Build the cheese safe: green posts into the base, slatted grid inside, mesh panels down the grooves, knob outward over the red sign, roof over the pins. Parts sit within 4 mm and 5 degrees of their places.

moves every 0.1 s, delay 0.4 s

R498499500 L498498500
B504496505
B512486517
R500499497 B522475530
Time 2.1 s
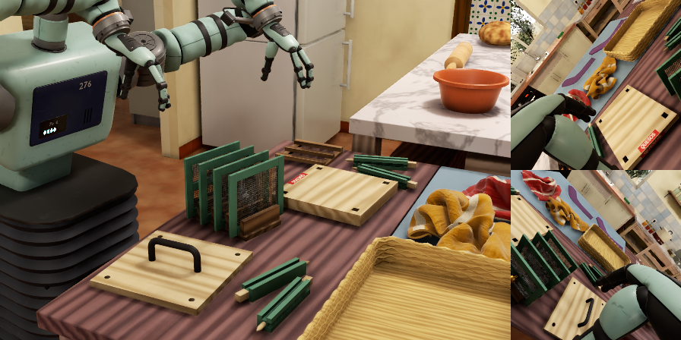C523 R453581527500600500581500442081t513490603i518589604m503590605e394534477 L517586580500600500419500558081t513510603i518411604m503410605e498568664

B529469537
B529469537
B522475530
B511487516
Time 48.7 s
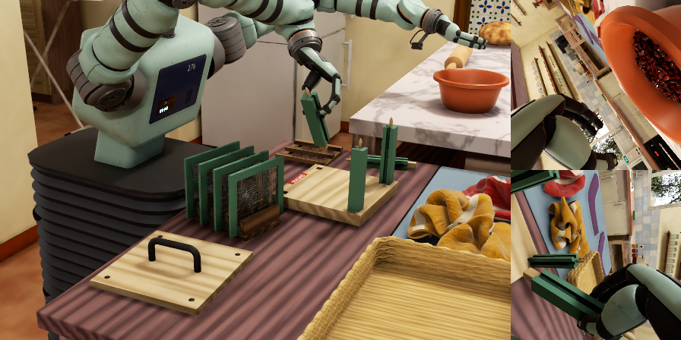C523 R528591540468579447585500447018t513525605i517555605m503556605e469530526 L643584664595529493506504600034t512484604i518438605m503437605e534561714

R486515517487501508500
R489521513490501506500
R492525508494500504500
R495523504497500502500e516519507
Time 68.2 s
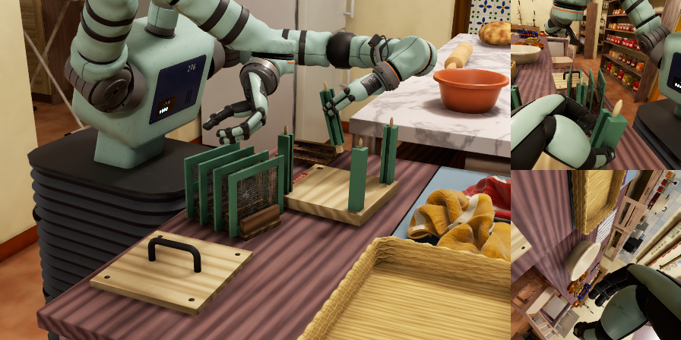C523 R487584489419534453554513417033t512516604i518562605m503562605e449523519 L542602587433561542550496586018t513477604i517446605m504447605e556586656

L497515500
L498508501
hold
L499499501
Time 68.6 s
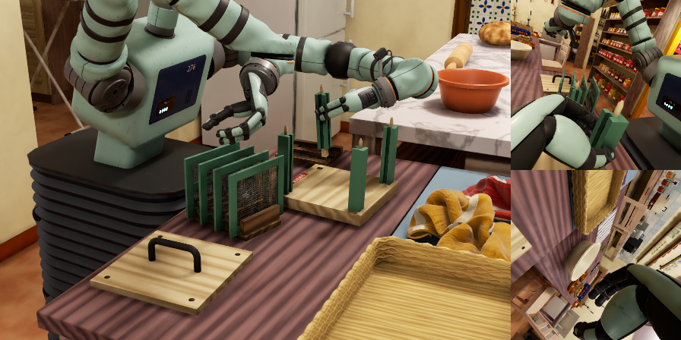C523 R487584489419534453554513417033t512516604i518562605m503562605e449523519 L538605584425545548553499585018t513477604i517447605m503447605e554590649

hold
hold
L498500501500501502500
L498502502500502503500
L499503502500502504500
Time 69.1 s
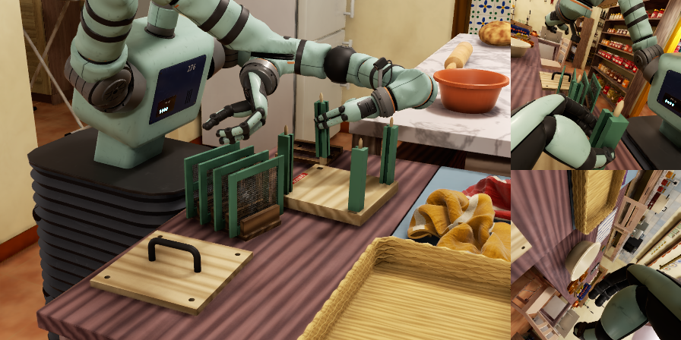C523 R487584489419534453554513416033t512516604i518562605m503562605e449523519 L538609584424544548554499584018t513477604i517447605m503447605e554593648

L499503501500502504500
L498503501
L498503501
L498503502
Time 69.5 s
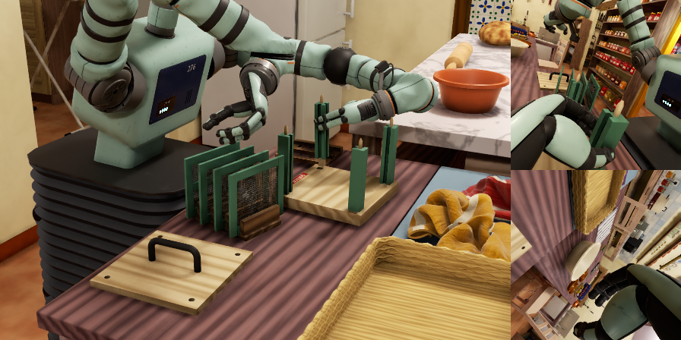C523 R487584489418534453554513416033t512516604i518562605m503562605e449523519 L538610584424542550555501583018t513477604i517447605m503447605e554593648

L498503502
hold
L500502501t498484495i500509497
hold
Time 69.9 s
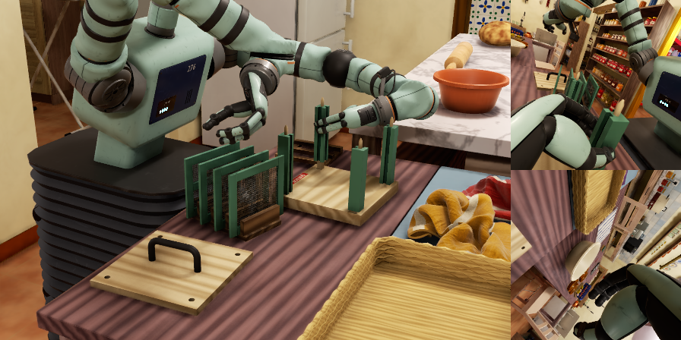C523 R487584489419534453554513417033t512516604i518562605m503562605e449523519 L538611584423539551556503583018t513477604i517447605m503448605e553595646

hold
L499498501
L499495501
L499496501501500501500
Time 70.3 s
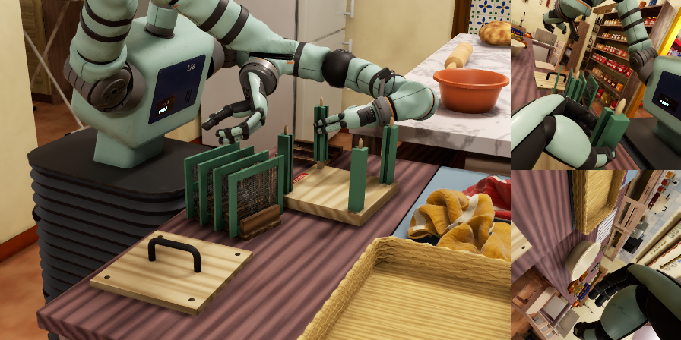C523 R487584489419534453554513416033t512516604i518562605m503562605e449523519 L538612584423539551556503583018t514477604i518447605m503448605e553595646

L499498501501501503500
L499501501
L498503501
L498504501
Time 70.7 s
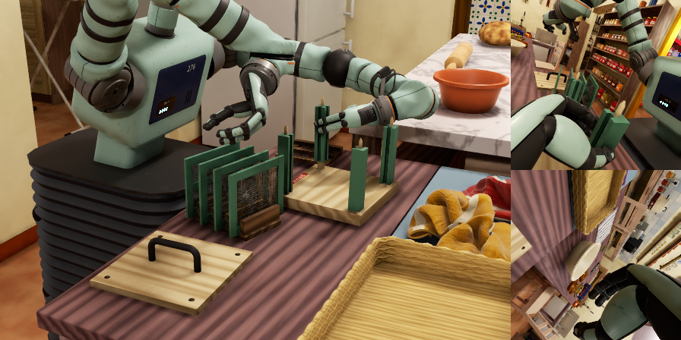C523 R487584489418534453554513417033t512516604i518562605m503562605e449523519 L538611584423538551556503583018t512477604i518447605m503447605e553595646

L499505502
hold
L499504501
hold
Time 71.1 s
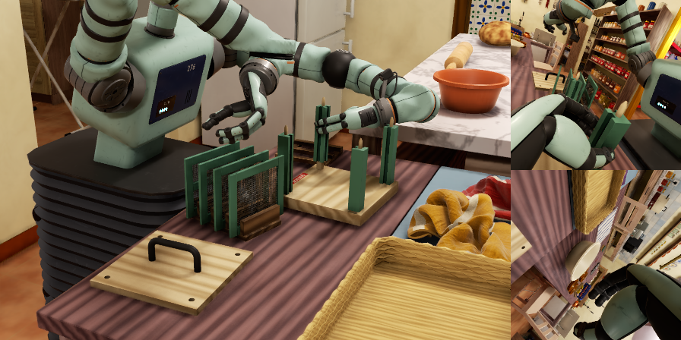C523 R487583489419534453554513416033t512516604i518562605m503562605e449523519 L538611584423537552557504582018t513477604i518447605m503447605e553595645

hold
L499499501
L499496501
L499494502
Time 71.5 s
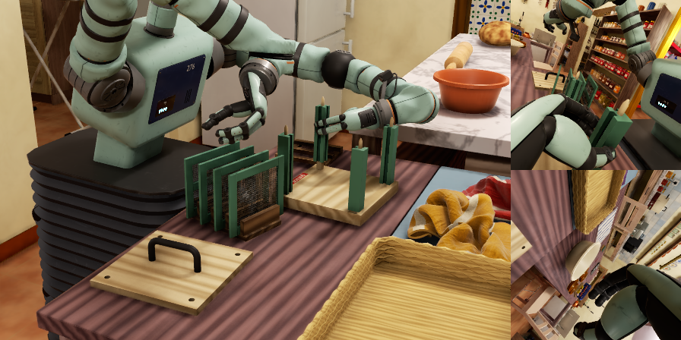C523 R487584489419534453554513416033t512516604i518562605m503562605e449523519 L538612584423536552557504582018t514477604i518447605m503447604e553595645

L498492502
hold
hold
L498498501
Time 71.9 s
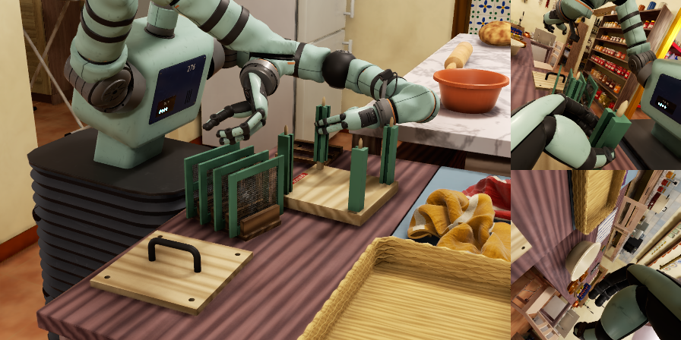C523 R487584489418534453554513417033t512516604i518562605m503562605e449523519 L538611584423537552557503582018t512477604i518447605m503447605e553595645

hold
hold
hold
hold
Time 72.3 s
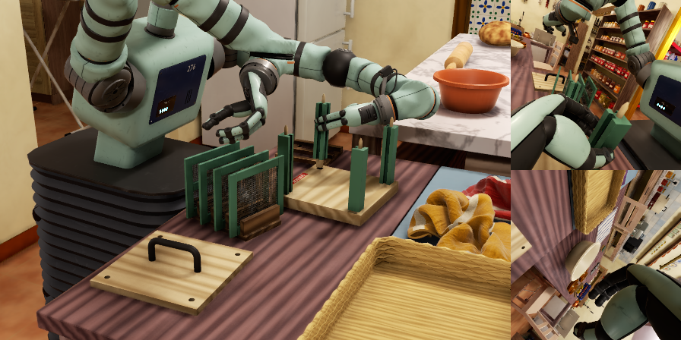C523 R487583489419534453554513416033t512516604i518562605m503562605e449523519 L538610584423537552557503582018t512477604i518447605m503447605e553594646

L498499502
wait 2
L498498502503499499500t501484496
L497499502506499498500
L497499501506499498500
L498499501505499498500
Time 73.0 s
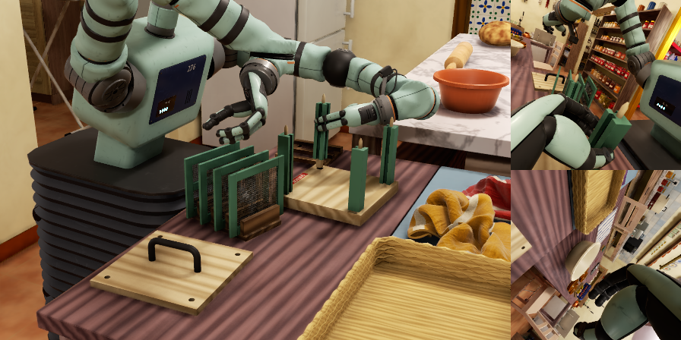C523 R487584489419534453554513417033t512516604i518562605m503562605e449523519 L538610585423537552557503582018t512477604i518447605m503447605e553594646

hold
hold
L498500501502501499500
L498502501t502484495i499508498
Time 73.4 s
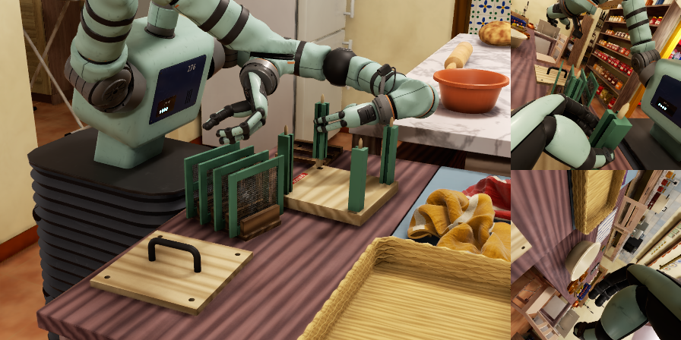C523 R487584489418534453554513416033t512516604i518562605m503562605e449523519 L538610585423534554556495583018t512478604i518447605m503447605e553593646

L498502501501501499500
L499503501
L499503501
L498503501
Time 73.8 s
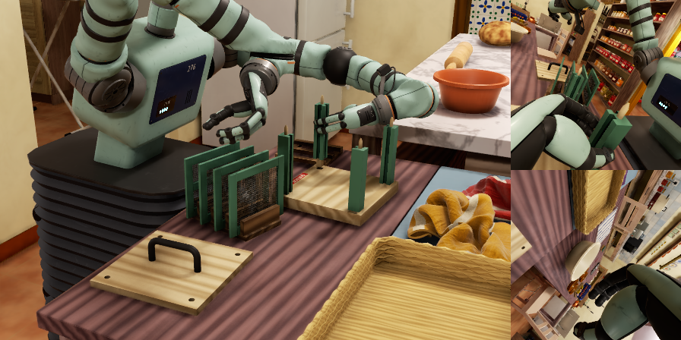C523 R487584489418534453554513416033t512516604i518562605m503562605e449523519 L538611585424534555556492582018t512478604i518447605m503447605e553593646

L498503501
hold
hold
hold
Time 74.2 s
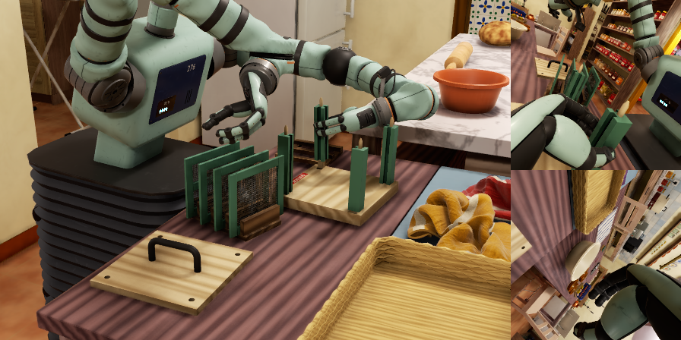C523 R487583489419534453554513416033t512516604i518562605m503562605e449523519 L538612585424534556557492582018t513477604i517447605m503447605e553593645

L499499502
L499496502
L499493502
L499491502
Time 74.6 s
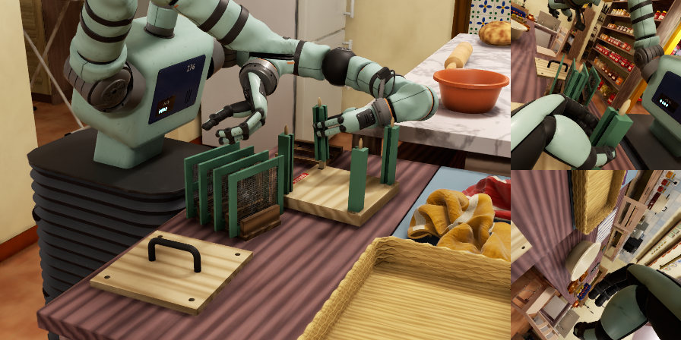C523 R487584489419534453554513416033t512516604i518562605m503562605e449523519 L537612585424534556557492582018t514477604i518446605m503447604e553593645

L498493501
hold
hold
hold
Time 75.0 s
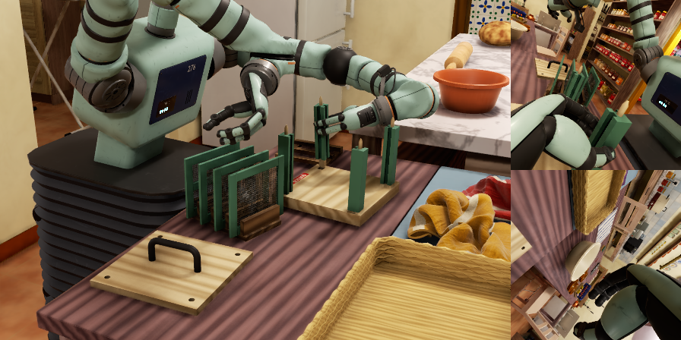C523 R487584489418534453554513417033t512516604i518562605m503562605e449523519 L538610585424534556557491582018t513477604i517446605m503447605e553592645

L499500501499500502500t499484495i500509497
L499501501498501504500
L499501500497502504500
L499501500497502504500
L499502501
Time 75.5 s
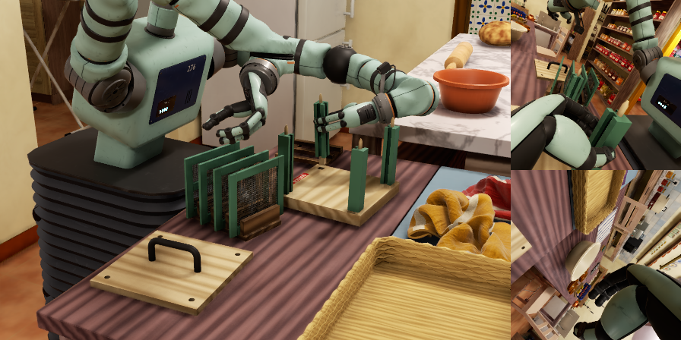C523 R487584489418534453554513417033t512516604i518562605m503562605e449523519 L538610585424534556557491582018t513477604i517446605m503447605e553592645

L499503501
L498503501
L498503502
hold
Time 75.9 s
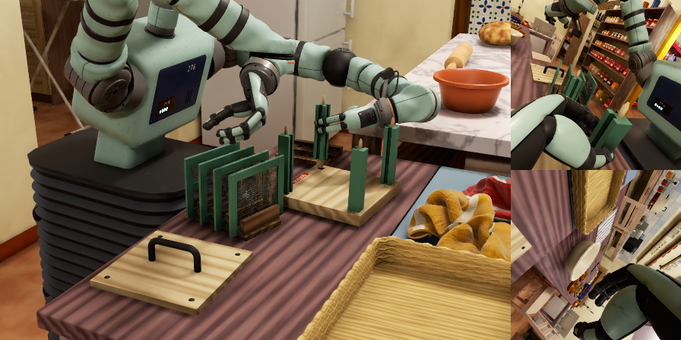C523 R487584489419534453554513417033t512516604i518562605m503562605e449523519 L538611584424532556559498581018t512477604i518447605m503447605e552593643

L499502501
hold
hold
L498499501
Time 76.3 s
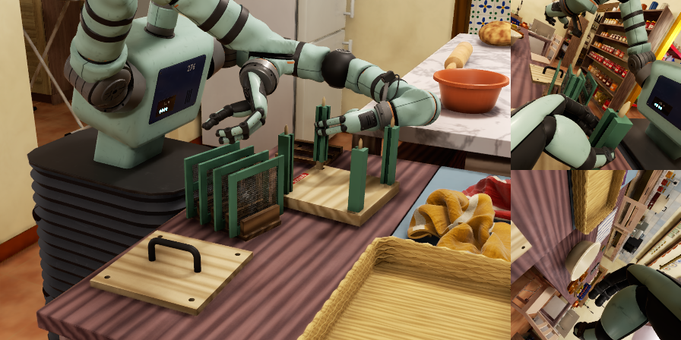C523 R487583489419534453554513416033t512516604i518562605m503562605e449523519 L538612584423531556559499581018t513477604i518447605m503447605e552594642

L498496501
L498493502
L498491502
hold
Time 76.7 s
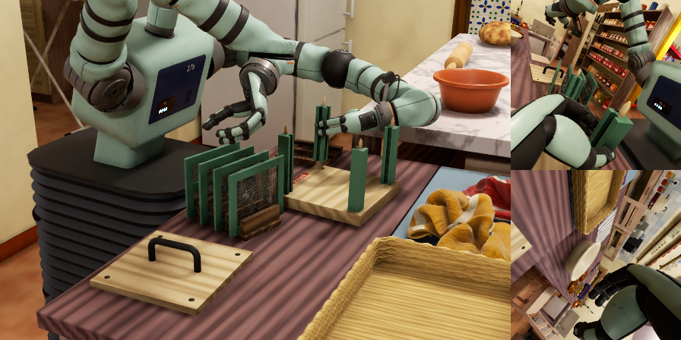C523 R487584489419534453554513416033t512516604i518562605m503562605e449523519 L538612584423531556559499581018t513477604i518447605m503447605e552594642

hold
L498498501
hold
hold
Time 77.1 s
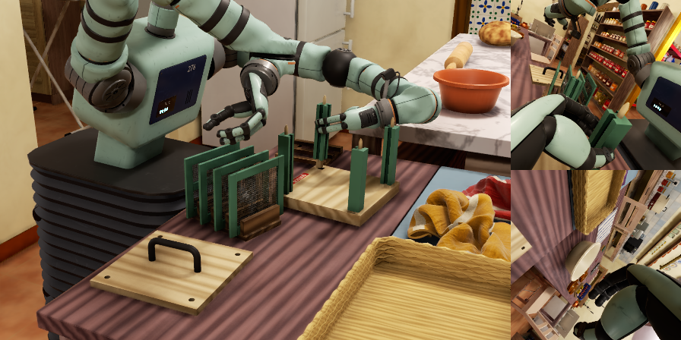C523 R487584489418534453554513417033t512516604i518562605m503562605e449523519 L538610584423531556559498581018t512477604i518447605m503447605e552593643

L499501502502499498500
L499503502503498496500
L498503501
L498503501
L498503501t502484496i500508498
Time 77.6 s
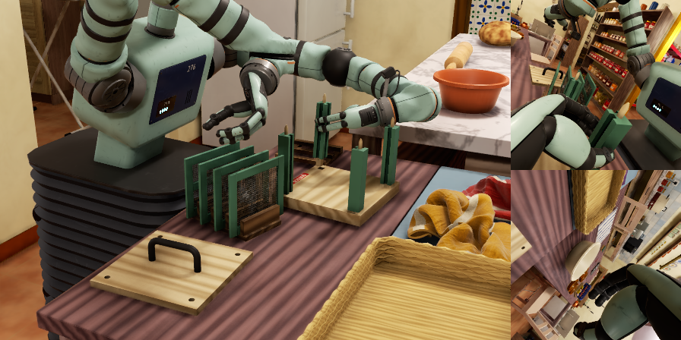C523 R487584489418534453554513416033t512516604i518562605m503562605e449523519 L538610584424531556559498581018t512477604i518447605m503447605e553593643

L498503501
hold
hold
hold
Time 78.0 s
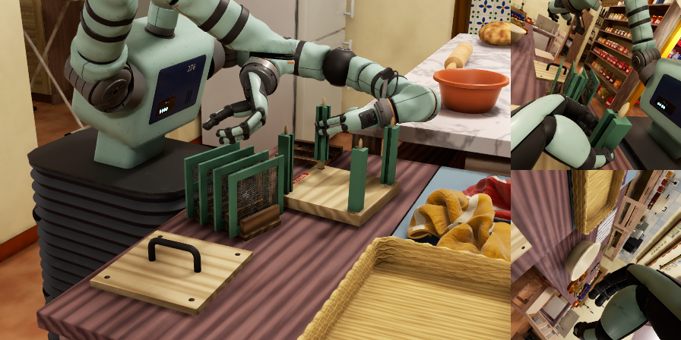C523 R487583489419534453554513416033t512516604i518562605m503562605e449523519 L538612584424532556557494582018t512477604i518447605m503447605e553593643

L499502501t502475490i499514494m501511495
L500504501t503470487i499518493m501513494
L500505501t503468486i498519493m500514494
L499505500
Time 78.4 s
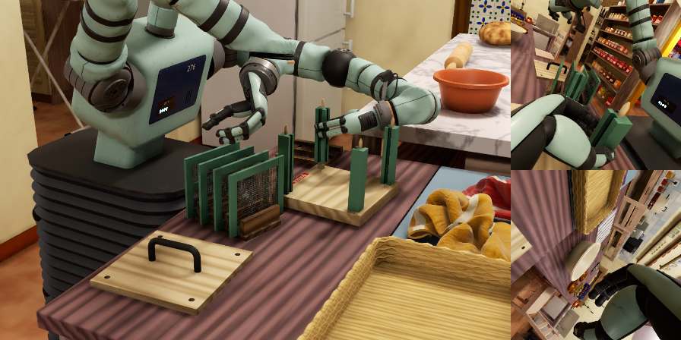C523 R487584489419534453554513416033t512516604i518562605m503562605e449523519 L538613584424532556557494582018t513477604i518447605m503447605e552594643

L499505501500501500500i498519492m500515493
L499506501
L499506501
L499505502
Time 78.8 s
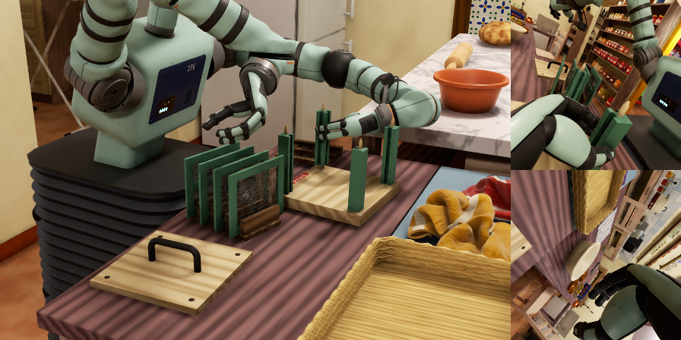C523 R487584489419534453554513417033t512516604i518562605m503562605e449523519 L539614584424532556557494582017t513476604i517447605m503447605e552594643

L498506502500500500500
L499507502
L500507501
Lt502468485i499519491m500512495
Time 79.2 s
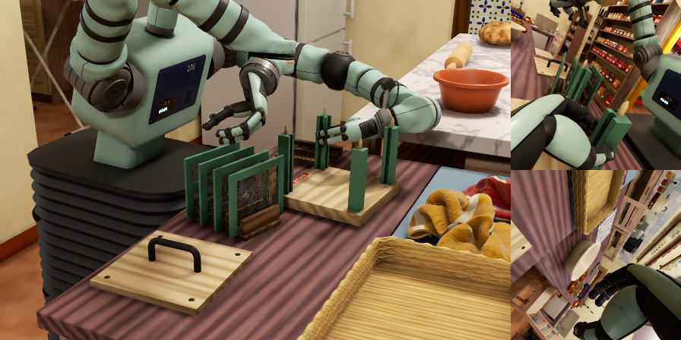C523 R487584489419534453554513417033t512516604i518562605m503562605e449523519 L539616584424532556558495581017t513477604i517448605m503448605e552595641

hold
hold
L500503502t500475490i503514494m500509496
L500502502t500491498i501505499m500503499
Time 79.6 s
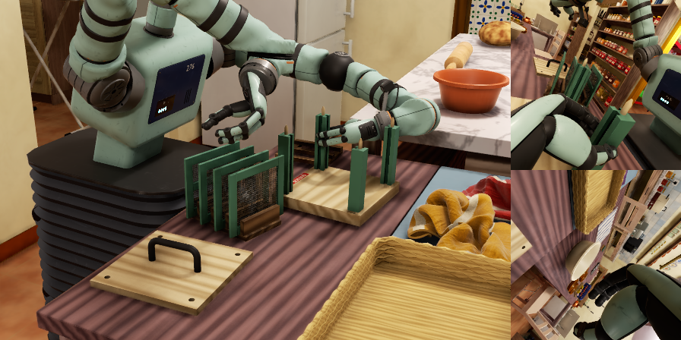C523 R487584489419534453554513416033t512516604i518562605m503562605e449523519 L539618584424532556558496581016t517477605i517450604m504448605e551596641

Lt500501500i500499500m501500500
Lt500502500m500499500
L499500502t499502500i499498500m500498500
L499497502t499502500i499498500m500498499
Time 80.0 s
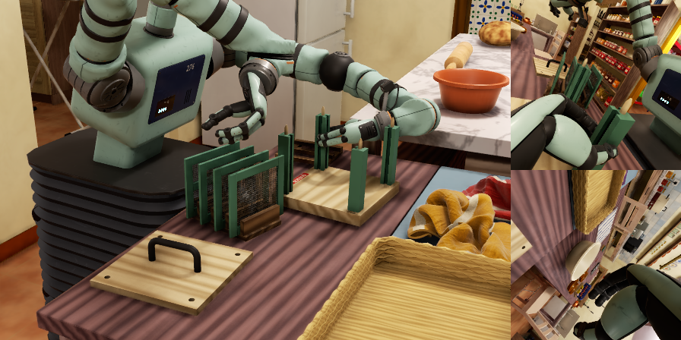C523 R487584489419534453554513417033t512516604i518562605m503562605e449523519 L539617584424532556558496581016t517477604i514450603m503447605e551596641

L498491502t499505499i499494500m500494499
L497485501t497504500i500489501m500493500
L497476501t497503500i502492501
L498468501t497501500
